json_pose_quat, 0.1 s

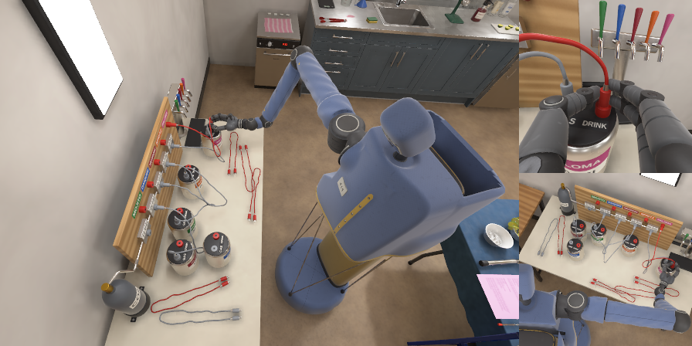R 517 -896 234, 87 -46 -17, -46 -89 4, 8, tips 0 -18 175, 15 10 177, -15 15 177. Base. Camera 657 349 1460, -21 -53 -82, -95 29 6
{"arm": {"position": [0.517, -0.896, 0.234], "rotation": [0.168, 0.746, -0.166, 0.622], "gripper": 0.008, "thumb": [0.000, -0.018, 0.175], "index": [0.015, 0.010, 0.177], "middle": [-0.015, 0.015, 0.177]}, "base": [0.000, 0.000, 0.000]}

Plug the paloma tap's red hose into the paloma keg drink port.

{"arm": {"position": [0.510, -0.900, 0.219], "rotation": [0.170, 0.753, -0.167, 0.614], "gripper": 0.000, "thumb": [0.000, 0.013, 0.159], "index": [0.015, -0.011, 0.166], "middle": [-0.015, -0.008, 0.166]}, "base": [0.000, 0.000, -0.001]}
